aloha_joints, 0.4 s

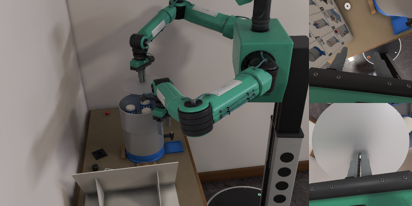R joints 106 25 -108 93 -76 79 98, 606 -77 393, 0 0 -100, 54 84 0, 5. L joints 94 55 -105 125 -94 79 -132, 465 230 308, 0 0 -100, -38 -93 0, 58. Torso joints 814. Base. Camera 307 1423 1150, 14 -85 -51, -99 -12 -6
[1.647, 0.956, -1.826, 2.176, -1.648, 1.382, -2.304, 0.53, 1.855, 0.428, -1.883, 1.629, -1.326, 1.372, 1.706, 0.04, 0.814, 0.000, 0.000, 0.000]

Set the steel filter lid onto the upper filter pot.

[1.648, 0.955, -1.826, 2.177, -1.647, 1.382, -2.302, 0.53, 1.827, 0.286, -1.876, 1.595, -1.329, 1.339, 1.813, 0.00, 0.814, 0.000, 0.000, 0.000]
